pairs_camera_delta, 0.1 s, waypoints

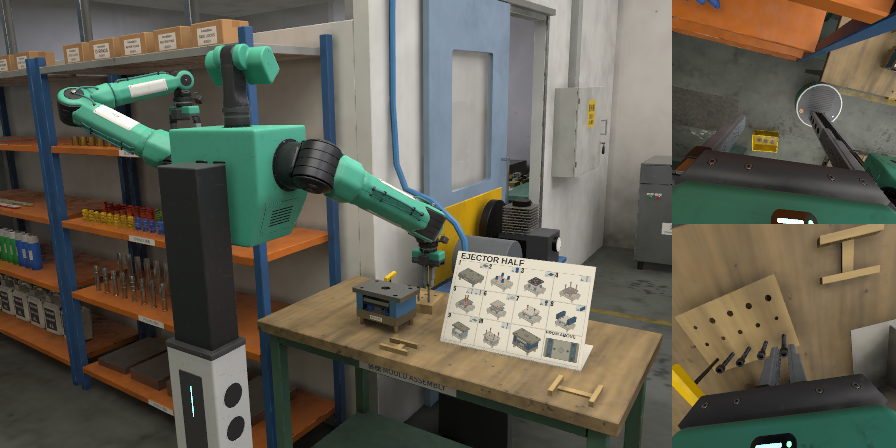R 334 212 2072, 4 98 22, 78 10 -62, 12. L -531 -296 2043, 4 98 21, 82 9 -57, 110. Base. Camera 773, -4 -98 -22

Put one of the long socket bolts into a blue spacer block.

R: position x=-3 y=-38 z=-9 rotation rx=+0.1 ry=+0.0 rz=+0.0 grip=-12 | L: position x=+0 y=+0 z=+0 rotation rx=+0.1 ry=+0.0 rz=+0.0 | base forward=+0 left=+0 turn_left=+0.0
